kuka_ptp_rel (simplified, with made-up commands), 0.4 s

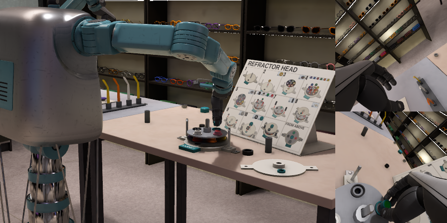R joints 103 78 -119 103 103 -34 -26, 460 -370 938, 0 0 -100, 77 64 0, 15, tips 15 31 124, 24 61 126, 6 60 125. L joints 79 47 -34 96 52 -106 35, 550 347 1195, 0 0 -100, -98 -18 0, 36, tips 15 -21 125, 24 -72 125, 6 -73 125. Torso joints 340. Base. Camera -881 -1486 1340, 69 70 -21, 71 -70 0

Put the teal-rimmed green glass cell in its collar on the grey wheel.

R: PTP_REL {A1 -1.07, A2 -0.12, A3 -0.27, A4 0.07, A5 -0.42, A6 1.29, A7 0.00}
R: GRIP(0.0)
L: GRIP(36.5)
